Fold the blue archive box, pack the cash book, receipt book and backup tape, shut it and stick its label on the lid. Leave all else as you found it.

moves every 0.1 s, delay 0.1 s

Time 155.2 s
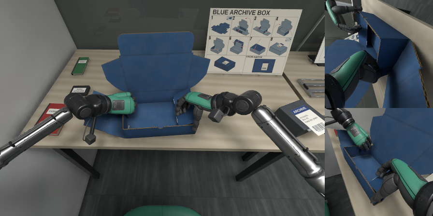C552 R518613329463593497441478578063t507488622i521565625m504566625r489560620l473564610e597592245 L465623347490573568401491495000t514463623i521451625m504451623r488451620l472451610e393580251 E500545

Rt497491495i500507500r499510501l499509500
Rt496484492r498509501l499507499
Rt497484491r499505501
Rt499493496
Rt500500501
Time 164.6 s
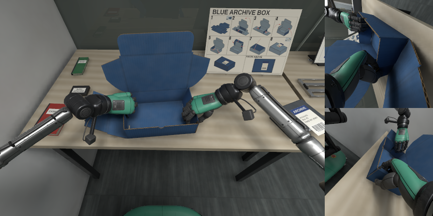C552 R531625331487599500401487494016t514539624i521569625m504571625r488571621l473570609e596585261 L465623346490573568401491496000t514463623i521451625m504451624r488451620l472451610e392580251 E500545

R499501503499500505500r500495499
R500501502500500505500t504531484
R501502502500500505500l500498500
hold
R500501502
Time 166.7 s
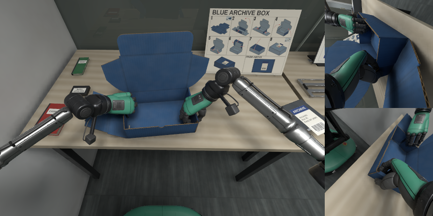C551 R531626332518598503402518492009t516541623i521565623m504566623r487566621l473569609e593582270 L464624347490573568401491495000t514463623i521450625m504451624r488451620l472451610e393580251 E500545

hold
hold
R498512501499500497500
R499512501499500495500
R499512500500500493500
R500512500500500493500
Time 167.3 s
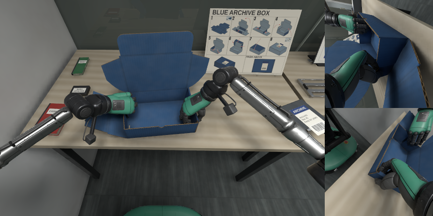C551 R531626332522597503403522491008t516542623i521564623m504566623r487565621l473569609e592582270 L465623347490573568401491495000t514463623i521450625m504451624r488451620l472451610e393580251 E500545

R501512500500500494500
R501512500499500495500
hold
R501512500
R501512500499500498500
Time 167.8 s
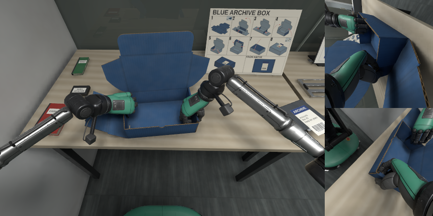C552 R532626332528596504404528492007t516543622i521564623m504566623r487565621l473569609e592581271 L465623347490573568401491496000t514463623i521450625m504451624r488451620l472451610e393580251 E500545

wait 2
L498510500t502484494i498511496m500503499r500501500
L498508501t499500500i500501500m500501500r500501500
L498506501t500501500i501499500m500499500r500499500l500499500
L498502503t502501500i501498500m500498499r500498500l500498500
L499496502t502501500i500498500m500498500r500497500l500497500
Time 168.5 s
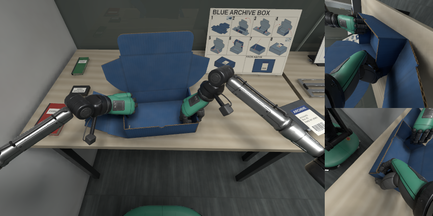C552 R532627332529596504405529492006t516544622i521564623m504565623r487565621l473569609e592581271 L465624346490574567401490496000t513465624i521449626m504450624r488451621l472451610e393580251 E500545

L500491501t501502500i500494501m500497500r500497500l500496500
L502483499t501508500i500485499m500490501r500493500l500490500
L503476497t500513500i501479498m500488500r500488500l500481500
L503470494t500515501i500480498m500483501r500484501l500483500
L505468494498500499500t500509501i500488500m500487501r500488501
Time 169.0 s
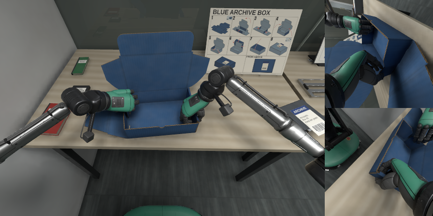C552 R532627332529596504405529492005t516544622i521563623m504565623r487565621l473569609e592581271 L465618345490574567401490496019t515472624i521437626m504440624r488442621l472439610e392578252 E500545

L514476500491499495500t500503501i499496501m500491501r500489501l500492500
L525488507482499490500
L533495511477499486500t500499500i500501500
L534496511476499485500
L534496510477499486500
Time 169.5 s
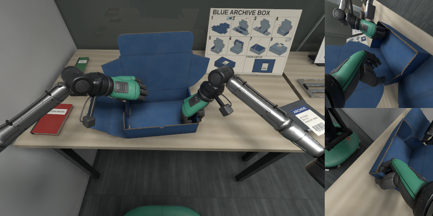C552 R532627332529596504405529492005t516544622i521563623m504565623r487565621l473569609e592581271 L475608345499586550400501495039t515480625i521426626m504426625r488426622l472424610e397579261 E500545

L533496510477499486500
L533497510478499486500
L533498510479498487500
L533500509483499489500
L533503508488499492500
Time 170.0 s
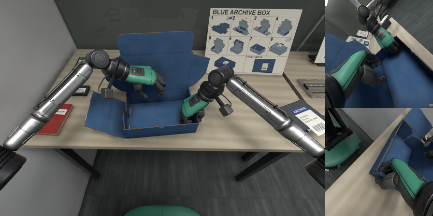C552 R532627332529596504405529492005t516544622i521563623m504565623r487565621l473569609e592581271 L493606348520597514403522488039t515480625i521426625m504426625r488426622l472424610e413581274 E500545

L532506507494499496500
L533507506
L532507506500500500500
L533508505
L532508505
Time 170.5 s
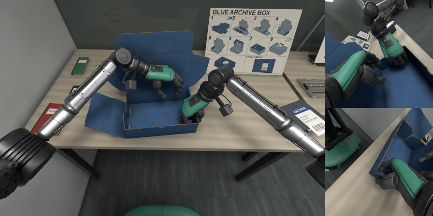C552 R532627332529596504405529492005t516544622i521563623m504565623r487565621l473569609e592581271 L510608350527596503405528485039t515480625i521426625m504426625r488426622l472424610e427582281 E500545

L530507505
L520505504
Ll500499499
hold
hold
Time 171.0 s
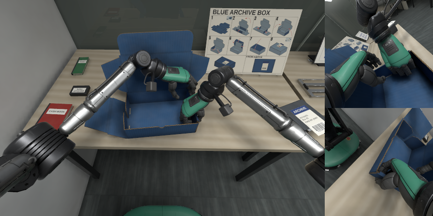C552 R532627332529596504405529492005t516544622i521563623m504565623r487565621l473569609e592581271 L521611352527596503405527485039t515480625i521426625m504426625r488426622l472424609e435581284 E500545

L500507502
L501513502500499500500
L501516502
L500514502l500500501
L499514501
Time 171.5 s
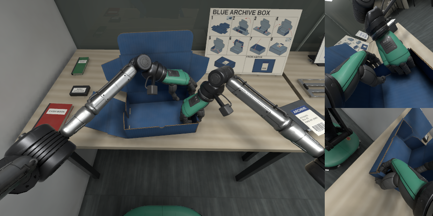C552 R532627332529596504405529492005t516544622i521563623m504565623r487565621l473569609e592581271 L522615352527596504405527484039t515480625i521426625m504427625r488426622l473423609e436582283 E500545

L498517501
L498517501l500501500
Li499501500m499498502
hold
Li499504500m500496503
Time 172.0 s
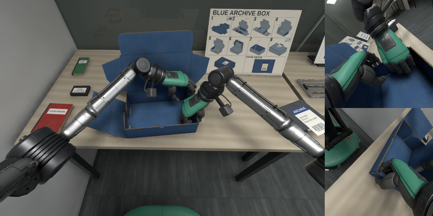C551 R532627332529596504405529492005t516544622i521563623m504565623r487565621l473569609e592581272 L522616353530595505406530485039t515480625i521424625m504428624r488426622l473424609e436583283 E500545

hold
Li500505500m500495503l499500500
hold
L500516501i500506500m500494503
L500518501
L500520501i499507500m499493504
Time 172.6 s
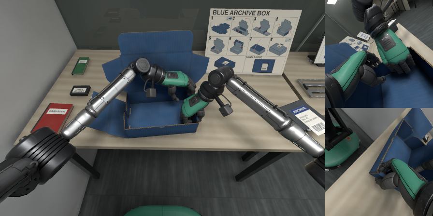C551 R532627332529596504405529492005t516544622i521564623m504565623r487565621l473569609e592581272 L522616353530595505406531484039t515480625i521424625m504429624r488426622l472424609e436583283 E500545

L500522501m499492504l500500499
L501523501i499508500m499491504
hold
Lm499490504
Li500509499m499489504l500500501
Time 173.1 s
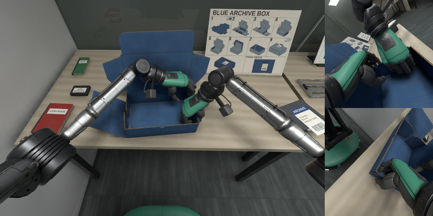C551 R532627333529596504405530492006t515544622i521564623m504566623r487565621l473569609e592582272 L522616353531595506406532485039t515480625i521423626m504429624r488426622l473424609e436584283 E500545

Li500510499
Li500511498m499488504
Lm499487505
Rt504525487i499491497m500499499r501500500 L500519501t500502500i499510498m499484504r500498500l500498500
R500504501t504524488i500492498 L500509501t500508500i499504499m499477504r500492500l500493500
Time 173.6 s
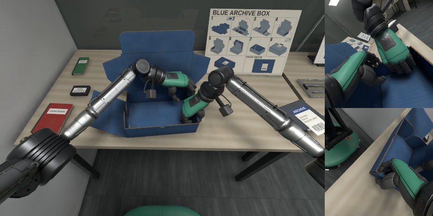C551 R532627332529596504405530492006t515544622i521564623m504566623r487565621l473569609e592582272 L522616353531595506406532485039t515480625i521423626m504429624r488426622l473424609e436584282 E500545

R500500501500500500500t503522489i500493498 L499496501t500513499i499497499m499473503r500487500l500487500
R500500501t503521490m500499500r500499500 L495485500t500516500i499490500m499462501r500485500l500485498
R500501499500501500500t502519491m500499500 L487476497498499503500t500512500i499489500m499465497r500488500
R498501493500505499500t501517492i500488497r500498500l500499500 L469476491499499504500i500489500m500494497l500495498
R496501487500509499500r500499500 L453480487499498505500i501494500m501511500
